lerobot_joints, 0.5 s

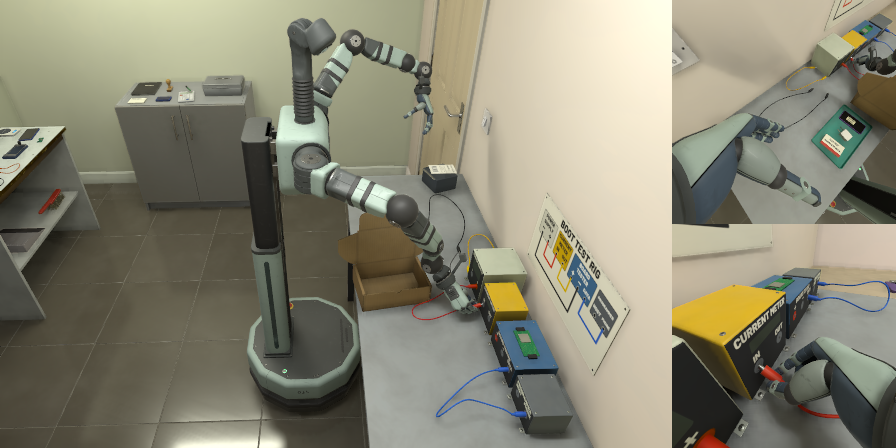R joints 89 36 36 82 35 45 66, 583 -388 33, 71 12 -69, 3 -99 -14, 2, tips 13 28 104, 14 48 106, 5 37 55, -8 34 50. L joints 150 28 0 88 -8 -66 -1, 473 250 372, -61 -42 -67, -79 23 57, 81, tips 13 10 103, 18 -89 104, 3 -89 105, -11 -90 102. Torso joints 807. Base. Camera 109 -1403 1150, 3 80 -60, 100 -4 -1
{"right_j1.pos": 88.8, "right_j2.pos": 36.2, "right_j3.pos": 35.8, "right_j4.pos": 81.7, "right_j5.pos": 34.5, "right_j6.pos": 44.7, "right_j7.pos": 65.8, "right_grip.pos": 2, "right_thumb_x.pos": 12.9, "right_thumb_y.pos": 27.8, "right_thumb_z.pos": 104.5, "right_index_x.pos": 14.2, "right_index_y.pos": 47.9, "right_index_z.pos": 106.1, "right_middle_x.pos": 5.1, "right_middle_y.pos": 36.7, "right_middle_z.pos": 55.3, "right_ring_x.pos": -8.3, "right_ring_y.pos": 34.1, "right_ring_z.pos": 50.1, "left_j1.pos": 150.4, "left_j2.pos": 27.5, "left_j3.pos": 0.1, "left_j4.pos": 88.3, "left_j5.pos": -8.5, "left_j6.pos": -66.0, "left_j7.pos": -0.6, "left_grip.pos": 100, "left_thumb_x.pos": 12.6, "left_thumb_y.pos": 10.3, "left_thumb_z.pos": 103.3, "left_index_x.pos": 17.7, "left_index_y.pos": -89.0, "left_index_z.pos": 104.3, "left_middle_x.pos": 3.3, "left_middle_y.pos": -89.5, "left_middle_z.pos": 105.3, "left_ring_x.pos": -10.6, "left_ring_y.pos": -90.1, "left_ring_z.pos": 102.1, "t1.pos": 807.3, "forward.pos": 0.0, "left.pos": 0.0, "turn_left.pos": 0.0}

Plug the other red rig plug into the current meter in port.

{"right_j1.pos": 93.3, "right_j2.pos": 36.5, "right_j3.pos": 37.9, "right_j4.pos": 82.7, "right_j5.pos": 46.6, "right_j6.pos": 32.3, "right_j7.pos": 63.0, "right_grip.pos": 0, "right_thumb_x.pos": 13.6, "right_thumb_y.pos": 37.7, "right_thumb_z.pos": 101.9, "right_index_x.pos": 15.4, "right_index_y.pos": 37.7, "right_index_z.pos": 102.7, "right_middle_x.pos": 5.1, "right_middle_y.pos": 37.7, "right_middle_z.pos": 53.6, "right_ring_x.pos": -8.3, "right_ring_y.pos": 34.6, "right_ring_z.pos": 49.0, "left_j1.pos": 150.4, "left_j2.pos": 27.5, "left_j3.pos": 0.1, "left_j4.pos": 88.3, "left_j5.pos": -8.5, "left_j6.pos": -66.0, "left_j7.pos": -0.6, "left_grip.pos": 100, "left_thumb_x.pos": 12.6, "left_thumb_y.pos": 10.3, "left_thumb_z.pos": 103.3, "left_index_x.pos": 17.7, "left_index_y.pos": -89.0, "left_index_z.pos": 104.3, "left_middle_x.pos": 3.3, "left_middle_y.pos": -89.5, "left_middle_z.pos": 105.3, "left_ring_x.pos": -10.6, "left_ring_y.pos": -90.1, "left_ring_z.pos": 102.1, "t1.pos": 807.3, "forward.pos": 0.0, "left.pos": 0.0, "turn_left.pos": 0.0}
